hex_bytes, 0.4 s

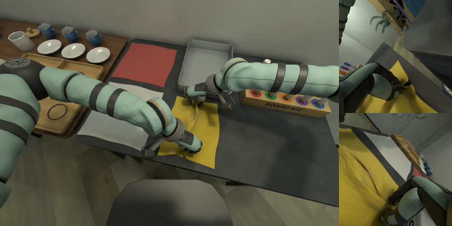R 86 454 292, -2 100 4, -97 -3 26, 25, tips 12 5 104, 18 43 106, 3 42 106. L 63 454 110, 5 100 2, -97 5 26, 0, tips 12 -34 103, 17 -46 105, 4 -45 104. Base. Head 0 49. Camera 467, 0 88 48, 100 0 0

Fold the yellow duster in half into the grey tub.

8018007FF800800800FFF80F9497DB7E472D7AC8097C07D6801800800800800800FFF800800800800800800800800800800800800800800
